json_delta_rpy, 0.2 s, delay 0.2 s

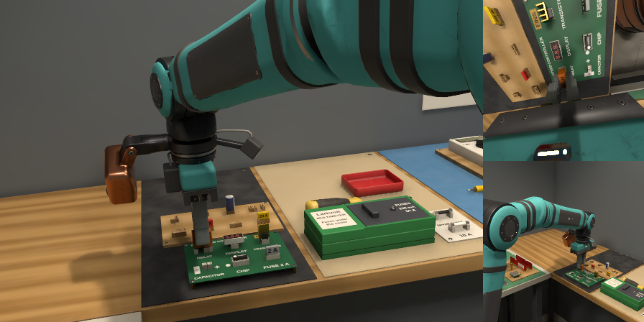R 743 -56 42, 1 0 -100, -94 35 -1, 11. Camera 126 219 391, 82 -47 -33, -51 -86 -6

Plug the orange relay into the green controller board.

{"arm": {"position": {"x": 0.8, "y": -0.1, "z": 10.4}, "grip": 0.00}}
